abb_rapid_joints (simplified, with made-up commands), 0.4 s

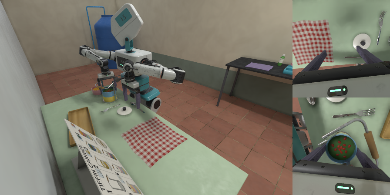R joints 108 22 -99 124 103 -80 25, 304 -46 95, 0 -1 -100, 96 -28 0, 120. L joints 114 80 -96 126 104 -102 48, 330 340 153, 0 0 -100, 0 -100 0, 128. Torso joints 272. Base. Camera 791 1009 666, -57 -64 -51, -74 67 -2
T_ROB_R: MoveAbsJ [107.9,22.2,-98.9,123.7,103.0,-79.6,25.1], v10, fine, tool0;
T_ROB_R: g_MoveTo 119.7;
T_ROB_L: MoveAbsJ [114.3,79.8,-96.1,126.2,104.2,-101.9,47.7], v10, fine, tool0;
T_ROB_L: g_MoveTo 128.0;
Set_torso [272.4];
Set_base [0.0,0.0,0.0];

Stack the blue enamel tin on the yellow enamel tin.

T_ROB_R: MoveAbsJ [107.8,22.1,-99.2,123.6,102.8,-79.4,25.1], v10, fine, tool0;
T_ROB_R: g_MoveTo 128.0;
T_ROB_L: MoveAbsJ [114.3,79.7,-96.0,126.1,104.3,-102.0,47.7], v10, fine, tool0;
Set_torso [271.4];
Set_base [-0.1,0.1,0.0];
